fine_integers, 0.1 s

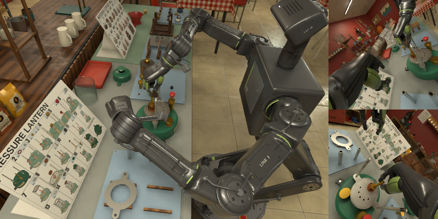R 492 2 195, 5 2 -100, 90 43 6, 0, tips 8 40 124, 22 53 125, 7 45 70, -10 41 62, -21 40 56. L 563 192 244, 14 -36 -92, -36 85 -39, 24, tips 15 -20 124, 15 -74 125, 7 -44 74, -10 -40 66, -22 -39 60. Base. Camera 409 705 808, 3 -71 -71, -99 -9 5
49214,216,19517,16613,26286,729,0,798,3995,12393,2240,5331,12469,667,4499,6983,-1012,4136,6201,-2144,4038,5552,56309,19156,24407,-6013,29534,-5950,2359,1510,-2006,12414,1523,-7352,12544,665,-4378,7375,-973,-4002,6585,-2150,-3924,5952,0,0,0

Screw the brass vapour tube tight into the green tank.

49229,179,19487,16623,26280,721,0,1747,4747,12142,2023,4697,12186,667,4492,6902,-1019,4133,6170,-2112,4041,5549,56312,19148,24413,-6013,29535,-5934,2339,1519,-2015,12416,1538,-7431,12546,665,-4382,7389,-977,-4002,6572,-2074,-3928,5904,3,-6,-2
